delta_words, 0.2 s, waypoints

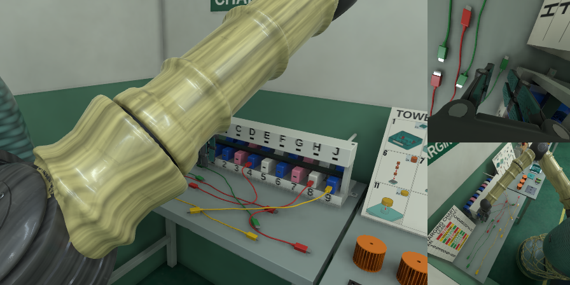R -22 390 913, 3 99 14, 56 -13 82, 30. Base. Camera 435, 1 34 94, 100 -2 0

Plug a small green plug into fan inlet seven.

R right 1 down 4 away 2 tipaway 1 B500500500
